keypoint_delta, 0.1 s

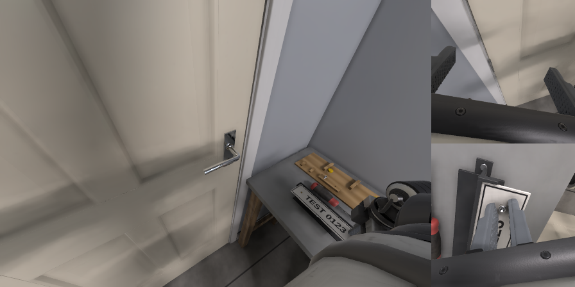R 388 491 163, 0 100 0, -53 0 -85, 15. L -480 38 -115, -23 54 81, 96 28 8, 110. Base. Head -26 41. Camera 1365, 0 66 75, 100 0 0

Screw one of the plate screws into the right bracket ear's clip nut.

R500500500484500505515500495 L500500500 E501500
